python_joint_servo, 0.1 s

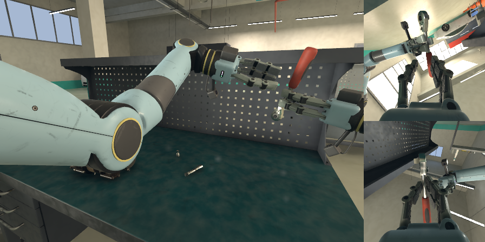R joints 49 -4 55 92 -64 -88, 705 7 298, 38 91 16, -91 40 -10, 7. L joints 59 2 63 73 -89 -91, 671 41 342, 19 -95 -26, 87 3 50, 33. Torso joints 422. Head 26 16. Camera 159 41 367, 87 42 -27, 44 -90 0
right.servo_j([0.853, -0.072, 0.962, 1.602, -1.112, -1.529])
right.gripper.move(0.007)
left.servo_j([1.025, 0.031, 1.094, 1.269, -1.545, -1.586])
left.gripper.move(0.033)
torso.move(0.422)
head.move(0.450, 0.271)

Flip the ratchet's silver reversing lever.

right.servo_j([0.904, -0.081, 0.976, 1.571, -1.071, -1.300])
right.gripper.move(0.000)
left.servo_j([0.968, 0.038, 1.216, 1.297, -1.412, -1.488])
